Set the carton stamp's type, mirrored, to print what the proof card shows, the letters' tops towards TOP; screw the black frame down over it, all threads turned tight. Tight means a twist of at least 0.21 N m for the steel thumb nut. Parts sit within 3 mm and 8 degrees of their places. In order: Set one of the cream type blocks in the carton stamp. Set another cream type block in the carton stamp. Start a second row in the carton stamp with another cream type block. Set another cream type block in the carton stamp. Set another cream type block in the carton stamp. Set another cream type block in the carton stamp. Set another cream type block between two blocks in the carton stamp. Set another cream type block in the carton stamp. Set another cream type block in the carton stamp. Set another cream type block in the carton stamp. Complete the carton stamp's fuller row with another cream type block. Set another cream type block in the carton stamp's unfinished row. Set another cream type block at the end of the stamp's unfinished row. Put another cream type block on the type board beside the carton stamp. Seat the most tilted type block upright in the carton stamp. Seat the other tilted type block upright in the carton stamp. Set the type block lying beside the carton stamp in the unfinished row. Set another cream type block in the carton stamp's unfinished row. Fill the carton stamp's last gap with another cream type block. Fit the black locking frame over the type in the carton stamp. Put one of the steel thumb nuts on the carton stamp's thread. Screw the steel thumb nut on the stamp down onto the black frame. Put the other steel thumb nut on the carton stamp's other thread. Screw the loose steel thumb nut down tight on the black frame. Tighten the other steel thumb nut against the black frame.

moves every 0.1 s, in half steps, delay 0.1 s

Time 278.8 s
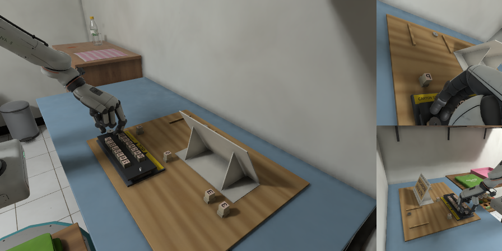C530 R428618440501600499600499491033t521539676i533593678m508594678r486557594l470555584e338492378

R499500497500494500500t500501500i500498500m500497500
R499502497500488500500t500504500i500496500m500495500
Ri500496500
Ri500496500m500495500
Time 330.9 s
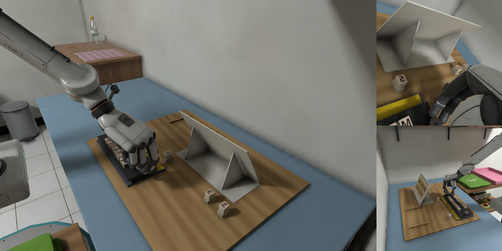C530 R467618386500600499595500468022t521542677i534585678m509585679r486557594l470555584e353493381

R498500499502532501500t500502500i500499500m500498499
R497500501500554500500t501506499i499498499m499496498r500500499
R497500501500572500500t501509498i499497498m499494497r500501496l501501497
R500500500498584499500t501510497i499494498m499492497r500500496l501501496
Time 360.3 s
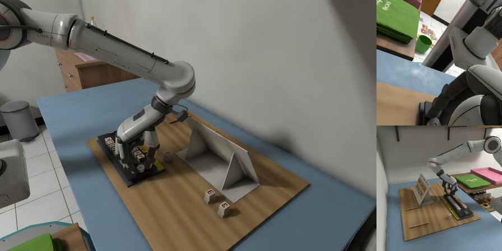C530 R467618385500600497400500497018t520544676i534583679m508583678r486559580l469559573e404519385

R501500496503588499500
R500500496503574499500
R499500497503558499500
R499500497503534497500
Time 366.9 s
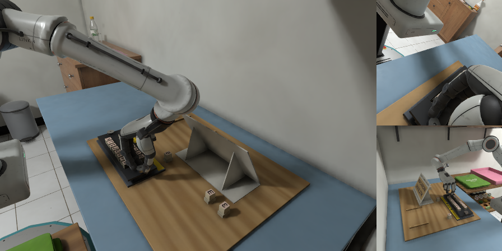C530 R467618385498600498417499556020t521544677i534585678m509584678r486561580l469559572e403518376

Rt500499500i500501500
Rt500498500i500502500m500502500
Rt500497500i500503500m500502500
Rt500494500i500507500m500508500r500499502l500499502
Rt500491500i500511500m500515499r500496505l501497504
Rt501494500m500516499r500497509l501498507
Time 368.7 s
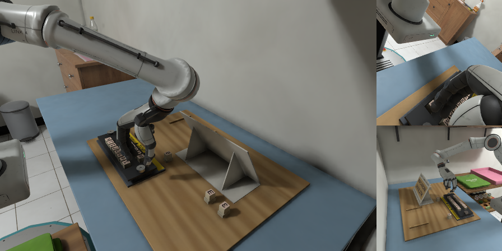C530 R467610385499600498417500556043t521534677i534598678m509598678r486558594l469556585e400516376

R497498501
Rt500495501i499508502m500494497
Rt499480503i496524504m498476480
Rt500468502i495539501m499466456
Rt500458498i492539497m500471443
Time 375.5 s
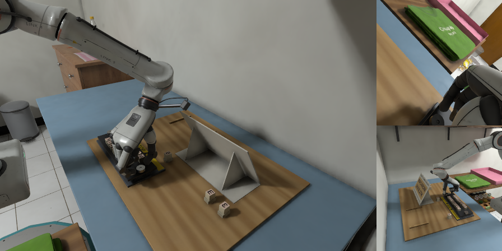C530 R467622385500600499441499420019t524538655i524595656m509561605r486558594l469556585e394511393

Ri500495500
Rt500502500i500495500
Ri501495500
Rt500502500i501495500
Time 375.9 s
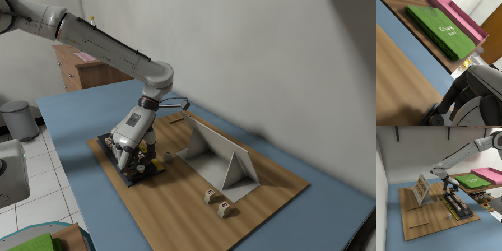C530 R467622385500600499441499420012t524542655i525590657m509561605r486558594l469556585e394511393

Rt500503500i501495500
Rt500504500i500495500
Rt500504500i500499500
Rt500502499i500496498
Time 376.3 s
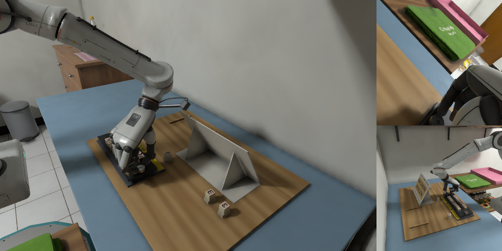C530 R467622385500600499441499420008t524545655i525586658m509561605r486558594l469556585e393511393

Rt501503498i501495497m500500498r500500498l501500498
Rt501504498i501494498m500500497r500500497l501500497
Ri501494498m500500496r500500496
Rm500500497l500500498
Rt501506497i501494497m500501497r500501497l500501498
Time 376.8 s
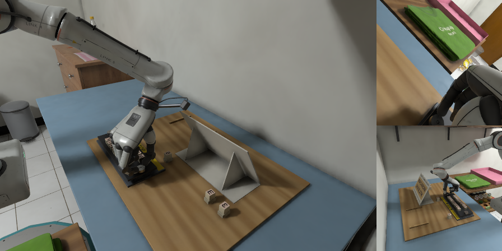C530 R467622385500600499441499420008t524544655i525585657m509562601r486557590l470556581e393511393

hold
Rt500507497i501492497m500500497r499501498l500501498
hold
Rt500508497i501491496m500500498r500500498l500500498
hold
Rt501510496i502490495m500500498r500501498
hold
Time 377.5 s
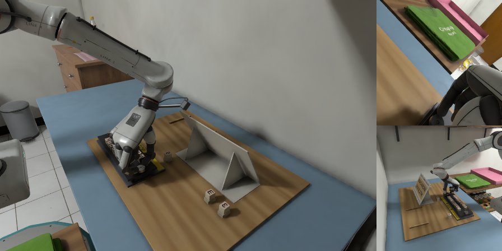C530 R467622385500600499440499420008t524544655i525585657m509562596r486559586l469557578e393511393

R498498499500502500500i502489495m500500498r500501498l501500499
R498498499500510500500t501511495i502488494l501501498
R498500499500518500500
R500500500500524500500t502513495m500501499r499500499
R499498502500528500500t502513494i502487493m500501498r499500499l500500499
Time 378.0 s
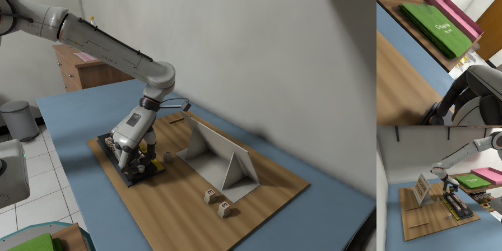C530 R467622385500600499433499426008t524544655i525585657m509562595r486559584l470558576e396513392

R499498502500530500500
R500500500500530500500t502514494i503486493m500500498r500501498l500500499
R500498500501530498500
R500498500501530498500t503515493i503484492r500501498l501501499
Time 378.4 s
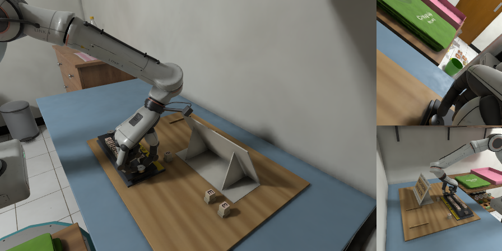C530 R467622385500600498418499443008t523545655i525585657m509563593r486560583l469558575e399516391

R500500500500530500500
R500500500500530500500t503517492m500501498l501501499
R500500500500528500500i503483491r500501499l500500499
R500498500502522501500
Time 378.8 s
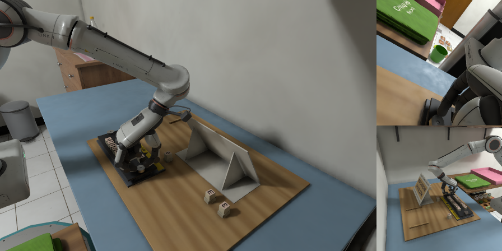C530 R467622385500600498407499463008t523545655i525585657m509564591r486560581l469559574e402518389

R500498500502512501500
R498498499501504498500t505518492i504482491m500500499r500501498l500501499
hold
hold
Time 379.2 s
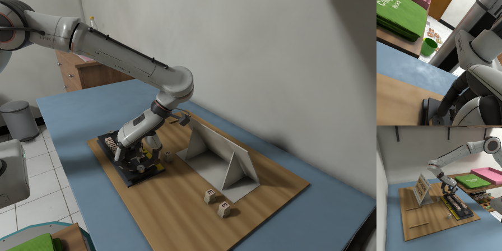C530 R467622386500600498405500470008t523545655i526585657m509564590r486561580l469559573e403519388

R501500498500508500500
R501500498500518500500
R501500498500526500500
R501500498500532500500
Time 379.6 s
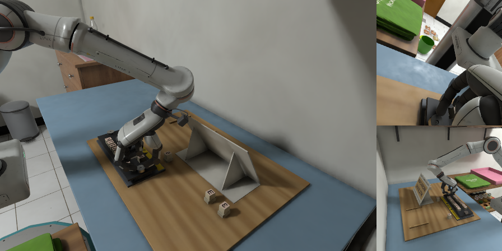C530 R467622386500600498402499479008t524545655i528585658m509564589r486561579l468560573e404520387

R501500496501534498500
R501500496501532498500
R499500497501528498500
R499500497500524500500
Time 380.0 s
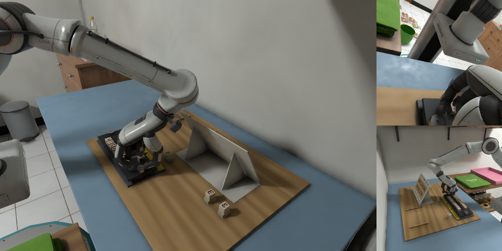C530 R467622386500600498400500503008t523545655i528585658m509564589r486561579l468560573e405520384

R499500497500514500500
hold
R499500497
hold
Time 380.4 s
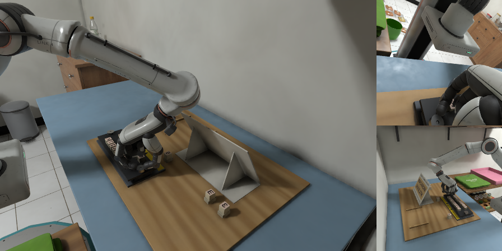C530 R467622386499600498401500511008t522545655i528585658m509564589r486561579l468560573e405521383

R499500497501502498500t507518491i501482490
R499500497501510498500
R501500498500520500500
R501500498500528500500
R501500498500532500500
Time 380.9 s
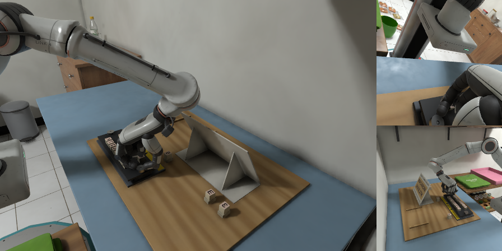C530 R467622386499600498402500521008t522545655i526585658m509564589r486561579l468560573e405521381

R501500498501534498500
R501500498501534498500
R501500498501530498500
R499500497500526500500
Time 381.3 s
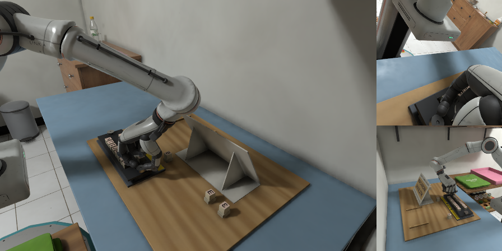C530 R467622386499600498410500543009t521545655i526585658m509564589r486561579l468560573e404520378

hold
R499500497503506499500
Rt510519491
hold
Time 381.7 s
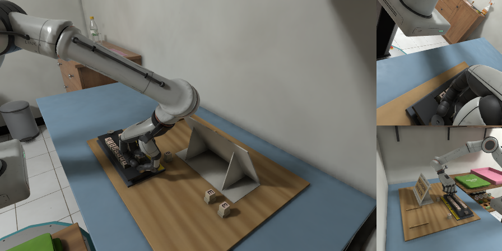C530 R467622386499600499413500550009t520544655i526585658m509564589r486561579l468560573e404519377

R499500497t508514494i502487493
Rt503505498i501495498
Rt500499500i500501500
Rt500498500
R499500497t500497500i500502500
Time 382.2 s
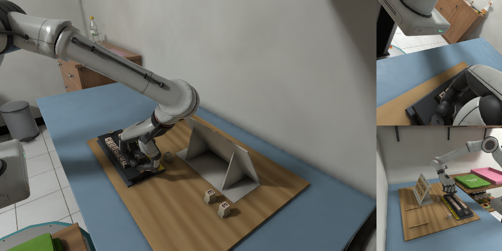C530 R467622386499600499414500550009t520544655i526586658m509564589r486561579l468560573e404519377

Rt500496500i500503500
Rt500495500i499508500m500499502r500499502l500499502
Rt501493500i497512499m500499508r500500505l500500504
Rt502496500i497511499m500497511r500499506l501498505
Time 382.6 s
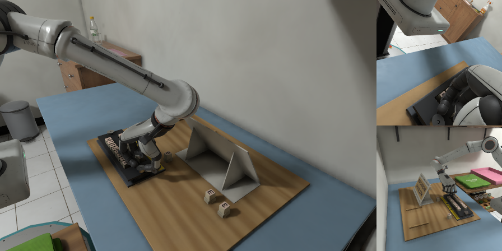C530 R467622386499600499414500551017t520539655i526591657m509563591r486561581l468559574e404519377

Rt503498500i499505499m500498510r500495507l502497508
Ri499501500m500500507r500496506l502496505
Rm500501505r500498506l500500504
Rt501501500r500501505l500500503
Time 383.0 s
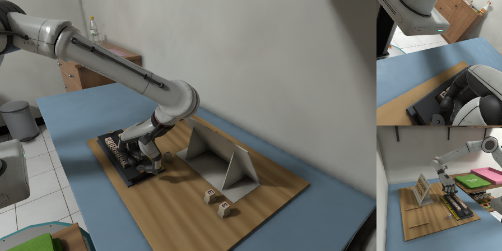C530 R467622386499600499414500551022t523536655i524598656m509561603r486557589l470556581e404519377

R497492501r500500503
R498484499i500499501r500500502
R498476499i500499500l501499501
R497470501
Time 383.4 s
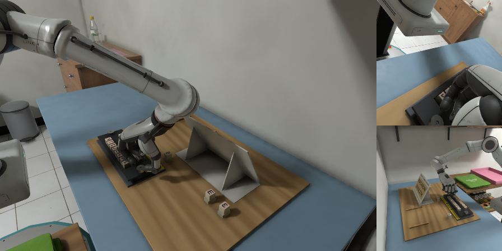C530 R467620386499600499414500551022t524537655i524597657m509562605r486557593l469556584e403518377

R497460503498498499500i500499500
R493456508498490499500
R480464524500472500500
R467474541499456502500
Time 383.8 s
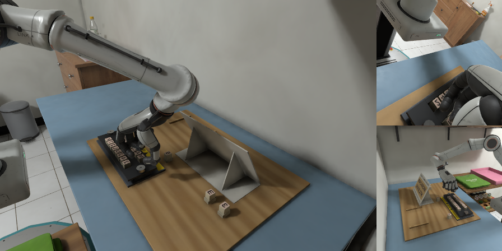C530 R466612387500600498411501545021t524537655i524596657m509562605r486557594l470555585e400515379

R458488552499446502500
R457496556499442502500
R457500556499440502500
R457500556499438502500
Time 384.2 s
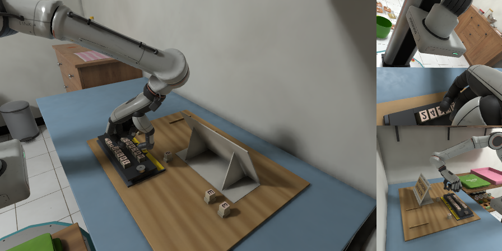C530 R458610398501600499400501505021t524537655i524596657m509562605r486557594l470555585e394511389

R455498553497440501500
R455498553497440501500
R457498554499440502500
R455500555499440502500
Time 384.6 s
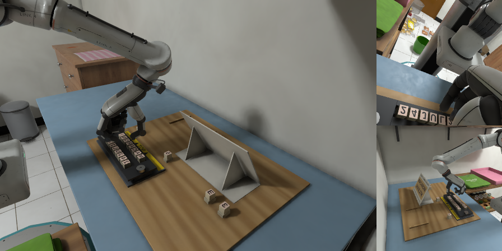C530 R449610410501600498409500459021t524537655i524596657m509562605r486557594l470555585e386507398

R457500554500442500500
R457498554500442500500
R455498553499440502500
R456498552499440502500
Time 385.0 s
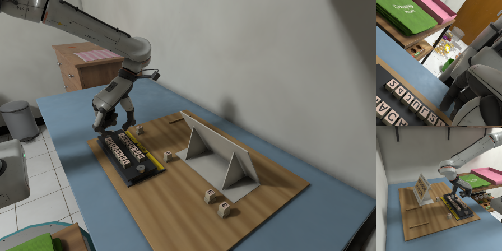C530 R440610422502600498436500423021t524537655i524596657m509562605r486557594l470555585e376503403

R457498554502440501500
R458500552502444501500
R460506549500446500500
R464514542500452500500
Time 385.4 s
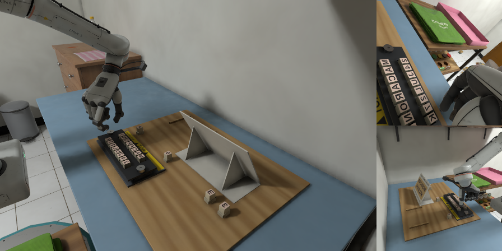C530 R431610434501600499477499403021t524537655i524596657m509562605r486557594l470555585e365499405

R477526525502468501500
R492532510502486501500
R499520502
R498506499
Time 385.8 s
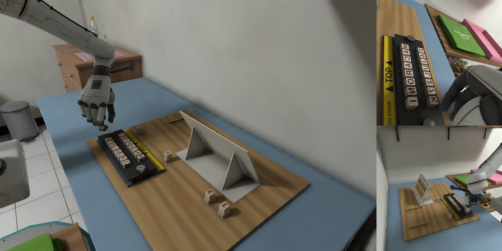C530 R427616439501600499497499400021t524537655i524596657m509562605r486557594l470555585e364500407

hold
hold
hold
hold
R501498496
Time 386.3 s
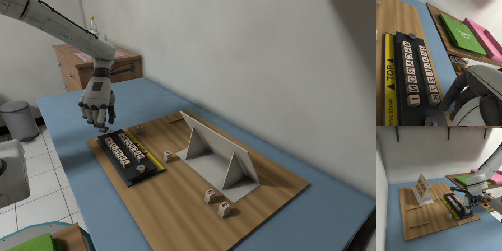C530 R427616440501600499497499400021t524537655i524596657m509562605r486557594l470555585e364499407

hold
hold
hold
R501512496
